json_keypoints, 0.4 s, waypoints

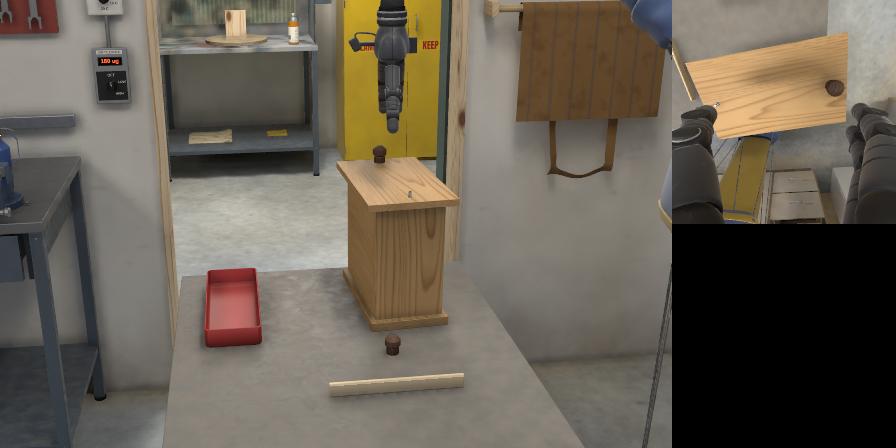R 694 -238 404, -1 1 -100, 4 -100 -1, 152, tips 0 -92 177, 15 90 178, -15 91 178. Base. Camera 668 1509 797, 8 -94 -34, -100 -8 -1
{"arm": {"points": [694.8, -238.9, 524.1, 689.8, -151.5, 405.1, 697.4, -323.7, 403.2], "thumb": [0.0, -92.1, 176.8], "index": [15.2, 90.0, 178.0], "middle": [-15.2, 90.6, 178.4]}, "base": [0.0, 0.0, 0.000]}

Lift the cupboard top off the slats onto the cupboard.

{"arm": {"points": [674.7, -164.0, 514.6, 716.5, -88.4, 394.8, 628.8, -236.7, 394.5], "thumb": [0.0, -92.0, 176.8], "index": [15.2, 90.3, 177.9], "middle": [-15.2, 90.7, 178.6]}}
